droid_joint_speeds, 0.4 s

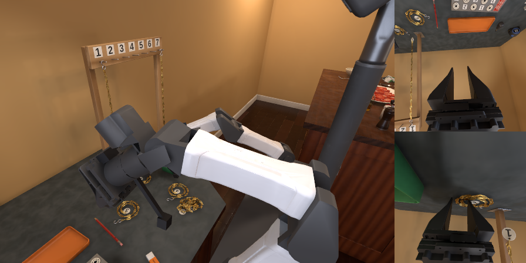R joints 29 66 51 26 104 17, 616 -24 794, 63 7 -77, -12 99 -1, 35. L joints -11 -22 103 48 90 -3, 371 361 1111, 76 14 -63, -15 99 4, 32. Camera 30 572 1497, 42 -76 -50, -86 -50 4

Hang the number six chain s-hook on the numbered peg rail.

[0.00, 0.01, -0.02, 0.00, -0.01, 0.00, 0.99, 0.00, 0.00, 0.00, 0.00, 0.00, 0.00, 0.58]
